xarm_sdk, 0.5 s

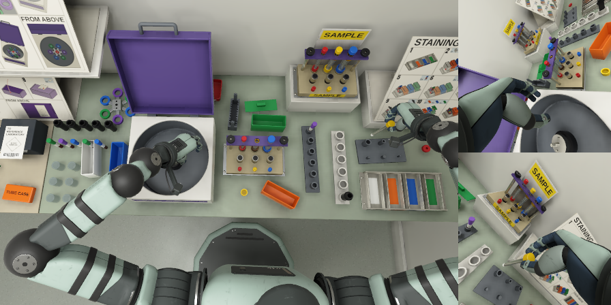R 530 -363 247, -1 1 -100, 100 1 -1, 13, tips 14 24 105, 20 49 106, 5 50 105, -8 36 48. L 427 201 214, -1 -1 -100, -78 62 0, 36, tips 12 -15 104, 20 -63 106, 5 -64 106, -8 -34 55. Base. Camera 228 81 1036, 25 1 -97, 4 -100 0
right.set_servo_cartesian([530.4, -362.8, 247.4, -179.6, -0.6, 90.8])
right.set_gripper_position(133)
right.move_thumb(14.2, 24.4, 105.3)
right.move_index(20.5, 49.1, 105.8)
right.move_middle(5.4, 50.2, 105.4)
right.move_ring(-8.3, 35.8, 48.1)
left.set_servo_cartesian([427.3, 200.9, 213.6, -179.9, -0.7, -128.7])
left.set_gripper_position(380)
left.move_thumb(11.9, -14.8, 104.2)
left.move_index(20.1, -63.0, 105.7)
left.move_middle(4.8, -63.7, 105.5)
left.move_ring(-8.5, -33.8, 55.2)
base.move(0.0, 0.0, 0.0)

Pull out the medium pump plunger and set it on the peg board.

right.set_servo_cartesian([539.2, -476.6, 201.3, -180.0, -0.1, 90.8])
right.set_gripper_position(0)
right.move_thumb(14.2, 35.4, 102.3)
right.move_index(19.2, 43.4, 103.9)
right.move_middle(5.2, 46.0, 103.6)
right.move_ring(-8.3, 35.9, 48.2)
left.set_servo_cartesian([427.3, 200.6, 213.5, -179.9, -0.8, -128.7])
left.set_gripper_position(376)
left.move_thumb(12.1, -14.4, 104.2)
left.move_middle(4.8, -63.7, 105.6)
left.move_ring(-8.5, -33.8, 55.3)
